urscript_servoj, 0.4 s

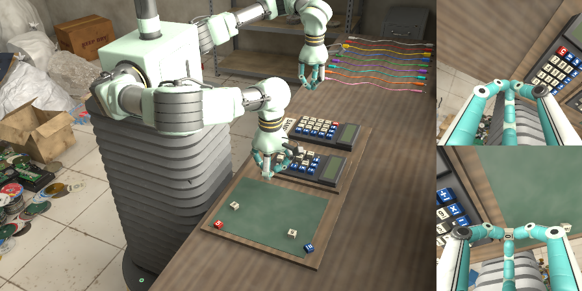R joints 109 28 -113 112 -103 86 12, 447 -110 60, -1 -1 -100, -75 -67 1, 17, tips 0 -17 132, 14 8 133, -13 7 132. L joints 107 61 -97 116 -117 115 -12, 425 315 122, 0 0 -100, 88 -48 -1, 0, tips 0 9 147, 7 -3 147, -6 -3 147. Torso joints 316. Base. Camera 769 -892 744, -43 70 -57, 88 47 -8
servoj([1.9055, 0.4903, -1.9651, 1.9482, -1.8059, 1.4952, 0.2050]) # right
rq_move(225) # right
set_thumb([0.000, -0.017, 0.132]) # right
set_index([0.014, 0.008, 0.133]) # right
set_middle([-0.013, 0.007, 0.132]) # right
servoj([1.8720, 1.0616, -1.6957, 2.0159, -2.0486, 2.0070, -0.2117]) # left
rq_move(255) # left
set_thumb([0.000, 0.009, 0.147]) # left
set_index([0.007, -0.003, 0.147]) # left
set_middle([-0.006, -0.003, 0.147]) # left
set_torso([0.316])
set_base([0.000, 0.000, 0.0000])

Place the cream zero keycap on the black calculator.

servoj([1.8135, 0.2530, -1.8378, 1.8211, -1.8524, 1.5704, 1.1483]) # right
rq_move(252) # right
set_thumb([0.000, -0.014, 0.131]) # right
set_index([0.011, 0.004, 0.130]) # right
set_middle([-0.011, 0.005, 0.130]) # right
rq_move(254) # left
set_thumb([0.000, 0.005, 0.145]) # left
set_index([0.002, 0.000, 0.144]) # left
set_middle([-0.002, 0.000, 0.145]) # left
set_base([0.000, 0.000, -0.0002])
